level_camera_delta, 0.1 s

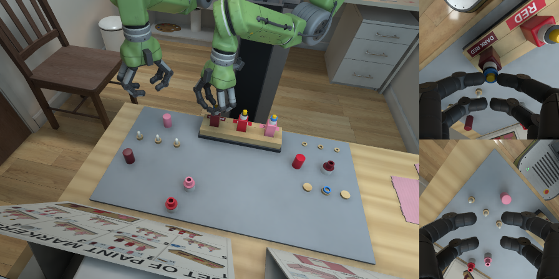R -149 413 529, 0 100 0, 84 0 55, 29, tips 19 -22 130, 18 23 131, -18 22 130, -18 -22 130. L 26 469 523, -13 99 -11, 66 0 -75, 13, tips 18 16 131, 18 -13 130, -18 -9 129, -18 9 129. Base. Camera 1326, 3 76 65, 100 -4 0

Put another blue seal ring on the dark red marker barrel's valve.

R500500500t500500500i500501500m500500500r500500500 L500504501500500500502t500501500i500499500m500498500r500501500 B500500500
